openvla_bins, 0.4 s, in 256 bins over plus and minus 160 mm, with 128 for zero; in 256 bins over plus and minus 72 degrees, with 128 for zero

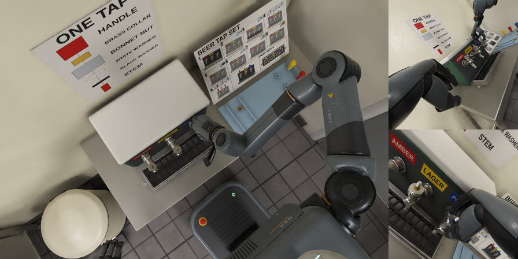R 24 9 1142, 0 17 98, -68 -72 13, 33, tips 17 22 124, 26 71 125, 6 71 125, -13 40 65. L -261 414 1070, 6 -36 93, -6 93 36, 22, tips 17 -27 123, 25 -66 124, 6 -66 125, -14 -66 121. Base. Camera 2107, 0 -19 -98

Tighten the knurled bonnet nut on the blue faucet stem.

128 130 128 128 113 44 85 128 128 128 128 128 128 128 128 128 128 128 128 128 128 128 128 128 128 59 128 128 128 128 128 128 128 128 128 128 128 128 128 128 128
